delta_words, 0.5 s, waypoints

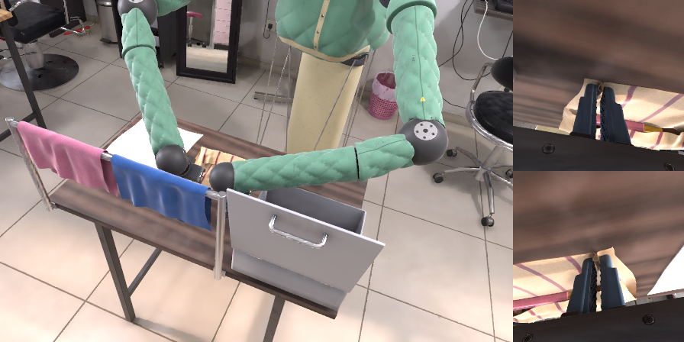R -121 876 865, 20 82 54, -94 0 35, 6. L 27 876 808, 20 82 54, -94 0 35, 6. Camera 1653, 7 69 72, 100 -10 0

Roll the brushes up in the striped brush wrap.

R right 1 up 22 away 7 tipnear 7 tipleft 3 close 2 L right 2 up 24 away 6 tipnear 8 tipleft 3 close 2
